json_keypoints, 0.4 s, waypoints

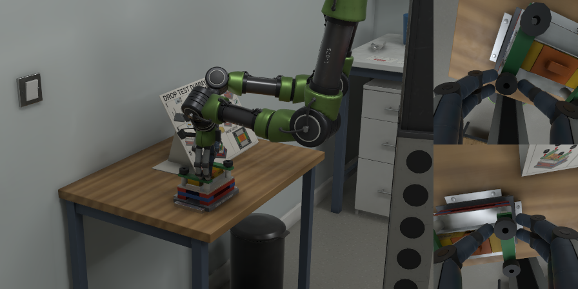R 506 -95 112, -1 -5 -100, -33 -94 5, 30, tips 0 -25 145, 12 22 147, -12 21 147. L 465 44 113, -1 4 -100, -2 -100 -4, 28, tips 0 25 144, 12 -19 146, -12 -21 146. Base. Camera -44 1783 848, 25 -91 -34, -96 -26 0
{"right": {"points": [507.5, -89.4, 231.6, 514.0, -72.0, 110.5, 497.7, -118.8, 113.1], "thumb": [0.0, -25.4, 145.3], "index": [11.5, 21.7, 146.6], "middle": [-11.5, 20.9, 146.6]}, "left": {"points": [465.8, 39.0, 233.0, 464.6, 20.1, 112.2, 465.7, 67.8, 114.1], "thumb": [0.0, 24.7, 144.5], "index": [11.5, -18.9, 145.7], "middle": [-11.5, -21.3, 146.3]}, "base": [0.0, 0.0, 0.000]}

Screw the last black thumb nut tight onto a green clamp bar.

{"right": {"points": [502.2, -90.6, 232.8, 492.3, -77.5, 112.0, 517.2, -112.4, 113.8], "thumb": [0.0, -21.2, 145.3], "index": [11.5, 18.6, 146.7], "middle": [-11.5, 18.1, 146.5]}, "left": {"points": [469.9, 41.5, 233.5, 483.4, 30.7, 112.7, 448.5, 56.7, 114.4], "thumb": [0.0, 21.9, 145.5], "index": [11.5, -18.4, 146.7], "middle": [-11.5, -18.8, 146.3]}, "base": [0.2, -0.1, 0.000]}
